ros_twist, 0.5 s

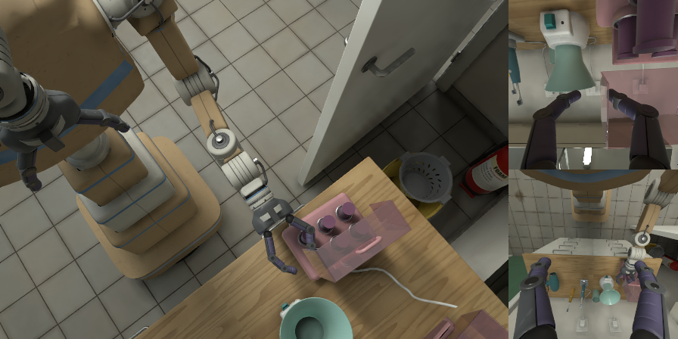R 281 43 644, 0 0 -100, 0 100 0, 126, tips 0 -74 146, 0 74 147. L 597 254 307, 98 -4 -21, 5 100 1, 37, tips 0 27 146, 0 -27 147. Camera 596 122 1193, -24 19 -95, 61 79 0

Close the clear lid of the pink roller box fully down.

right_twist: {linear: {x: 0.000, y: 0.000, z: 0.000}, angular: {x: 0.00, y: 0.00, z: 0.00}}
right_gripper: {position: 0.126}
right_thumb: {thumb_x: 0.000, thumb_y: 0.000, thumb_z: 0.000}
right_index: {index_x: 0.000, index_y: 0.000, index_z: 0.000}
left_twist: {linear: {x: 0.000, y: -0.025, z: 0.000}, angular: {x: 0.00, y: 0.00, z: 0.00}}
left_gripper: {position: 0.034}
left_thumb: {thumb_x: 0.000, thumb_y: -0.002, thumb_z: 0.001}
left_index: {index_x: 0.000, index_y: 0.000, index_z: 0.000}
